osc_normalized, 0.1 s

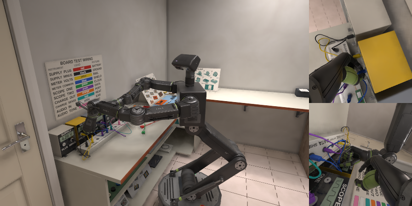R 647 93 179, 93 -2 -36, 7 99 13, 12, tips 15 28 124, 15 66 125, 6 44 74, -10 40 66, -21 39 59. L 707 142 84, 19 -69 -70, -27 -72 64, 0, tips 16 -38 123, 17 -61 126, 7 -45 62, -10 -43 56, -22 -42 51. Base. Camera 200 1312 665, 5 -95 -32, -100 -4 -2

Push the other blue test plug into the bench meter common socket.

[0.000, 0.000, 0.000, 0.000, 0.000, 0.000, 0.75, 0.000, 0.000, 0.000, 0.000, 0.000, 0.000, 0.000, 0.000, 0.000, 0.000, 0.000, 0.000, 0.000, 0.000, 0.000, -0.001, 0.004, -0.003, 0.000, 0.000, 0.000, 0.88, -0.003, 0.026, 0.000, -0.001, -0.018, -0.001, 0.000, 0.000, 0.007, 0.000, 0.000, 0.000, 0.000, 0.000, 0.000, 0.001, -0.001, -0.001]
